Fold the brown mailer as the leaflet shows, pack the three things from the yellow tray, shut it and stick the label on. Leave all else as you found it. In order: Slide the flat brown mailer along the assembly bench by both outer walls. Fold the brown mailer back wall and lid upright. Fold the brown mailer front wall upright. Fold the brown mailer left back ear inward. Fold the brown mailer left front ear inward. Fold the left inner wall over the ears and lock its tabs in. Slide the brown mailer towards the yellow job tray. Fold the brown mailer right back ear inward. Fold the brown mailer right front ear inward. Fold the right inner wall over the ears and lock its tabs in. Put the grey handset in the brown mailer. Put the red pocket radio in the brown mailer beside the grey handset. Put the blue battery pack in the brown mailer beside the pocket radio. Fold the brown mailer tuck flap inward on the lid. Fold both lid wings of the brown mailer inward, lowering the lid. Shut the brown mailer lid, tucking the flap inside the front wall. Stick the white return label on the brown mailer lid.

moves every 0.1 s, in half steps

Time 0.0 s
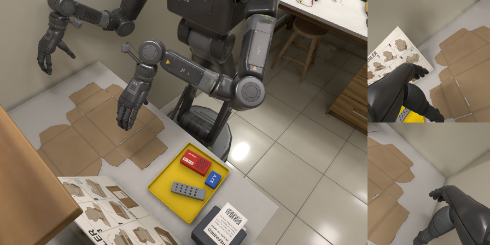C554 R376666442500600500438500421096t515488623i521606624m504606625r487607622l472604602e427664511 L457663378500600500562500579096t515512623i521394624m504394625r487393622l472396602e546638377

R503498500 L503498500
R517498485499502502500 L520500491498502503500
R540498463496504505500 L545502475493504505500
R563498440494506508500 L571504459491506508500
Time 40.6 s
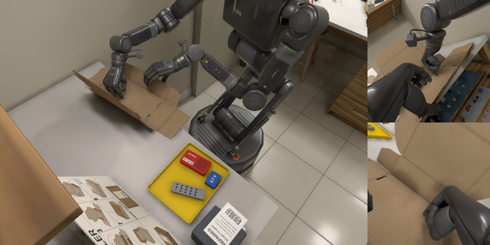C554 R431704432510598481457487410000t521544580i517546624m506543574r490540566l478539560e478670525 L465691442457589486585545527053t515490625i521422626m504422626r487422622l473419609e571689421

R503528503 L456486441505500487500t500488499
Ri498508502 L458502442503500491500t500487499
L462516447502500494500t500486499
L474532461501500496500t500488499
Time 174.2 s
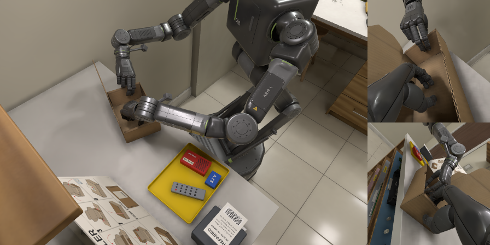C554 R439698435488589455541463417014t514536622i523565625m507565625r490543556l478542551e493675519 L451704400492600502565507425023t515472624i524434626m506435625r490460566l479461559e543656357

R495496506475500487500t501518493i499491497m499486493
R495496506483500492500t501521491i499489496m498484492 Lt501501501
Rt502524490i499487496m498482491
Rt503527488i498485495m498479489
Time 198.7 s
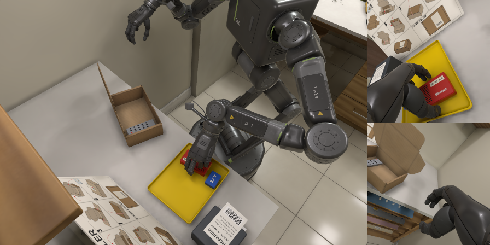C554 R450664481484598486423479440041t515519624i524575625m506575625r490540566l479539559e505678547 L511701353500600500552500585069t515495624i524411625m506410625r490460566l479461560e591637334

L500512500e494500501
L500504500
L500500500
hold
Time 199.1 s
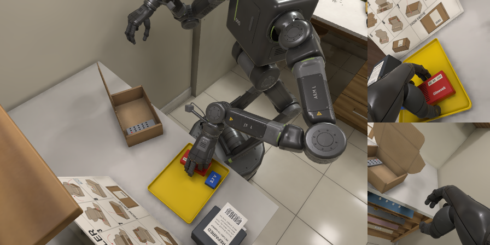C554 R450664481484598486423479440041t515519624i524575625m506575625r490540566l479539559e505678547 L511703353500600500552500585070t515495624i524411625m506410625r490460566l479461560e590637334

hold
Lt500497500i500503500m500503500
Lt500491500i500509500m500508500
Lt500498500i500503500m500505500
Lt500490500i500505500m500505500r500500499l500500499
Lt501477497i499511499m500510498r500500497l500500498
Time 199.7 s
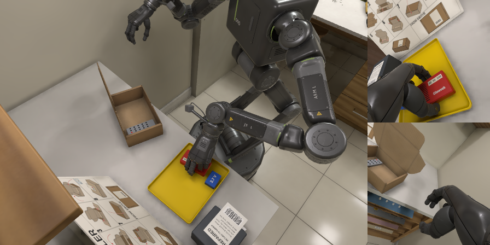C554 R450664481484598486423479440041t515519624i524575625m506575625r490540566l479539559e505678547 L511703353500600500552500585058t515490624i524416625m506417625r490460566l479461559e590637334

Lt503464492i499518498m500516496l501500497
Lt503464491i498519498m500518496r500500497
Lt503464490i498521497m499520495r500500497l501499497
Lr500500497
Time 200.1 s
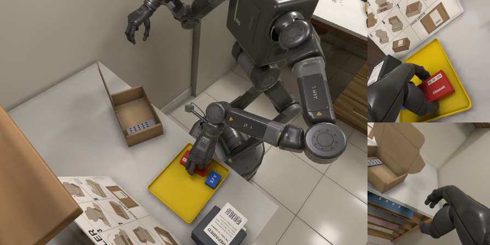C554 R450664481484598486423479440041t515519624i524575625m506575625r490540566l479539559e505678547 L511703353500600500552500585052t515485624i523419625m506418625r490460562l479461556e590637334

Lt503467491i499519497m499517496r500500497l500500498
Lt502471493i499516498m500515497r500500497l500500498
L500488502t501475495i499514498m500513498l500500498
L500476502t501478496i499512498m500511498r500499497l500499498
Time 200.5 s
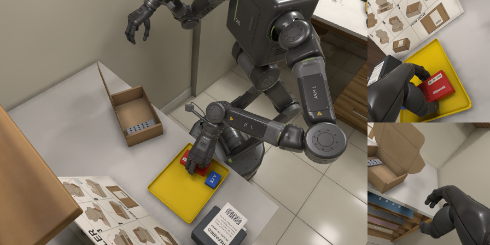C554 R450664480484598486423479440041t515519624i524575625m506575625r490540566l479539559e505678547 L511702353500600500552500585052t515486624i524419625m506418625r490460559l479460553e590637334

L500460500t501480497i499511499l500499498
L500446500t501482497m500510498
L500436502t501482497i499510499m500509498r500499499l500499499
L500436500t501480497m500510498
